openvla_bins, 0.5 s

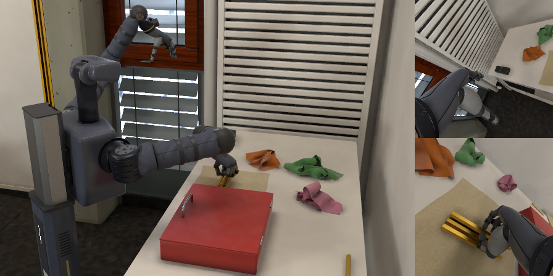R 81 168 2028, 0 93 38, 97 10 -24, 3, tips 18 32 107, 19 56 108, 7 45 63, -10 43 56, -22 42 51. L -194 -356 2139, -1 93 37, -79 22 -57, 96, tips 15 12 123, 21 -106 124, 4 -106 125, -13 -107 122, -28 -104 102. Base. Camera 1747, 0 -93 -38

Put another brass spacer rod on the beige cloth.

128 131 129 128 128 128 0 128 129 128 128 127 127 128 128 128 128 128 128 128 128 128 128 128 128 128 128 128 255 128 128 128 128 128 128 128 128 128 128 128 128 128 128 128 128 128 128
